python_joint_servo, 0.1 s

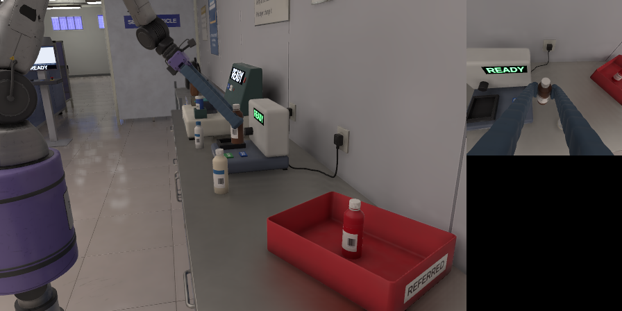R joints -17 22 131 -97 30 -44, 737 10 1116, 58 -33 -75, -49 -87 1, 42. Torso joints 255. Camera 132 -1185 1399, 42 85 -30, 89 -45 -4
arm.servo_j([-0.302, 0.382, 2.283, -1.694, 0.515, -0.771])
arm.gripper.move(0.042)
torso.move(0.255)

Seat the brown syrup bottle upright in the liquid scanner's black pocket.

arm.servo_j([-0.338, 0.401, 2.251, -1.746, 0.473, -0.764])
arm.gripper.move(0.034)
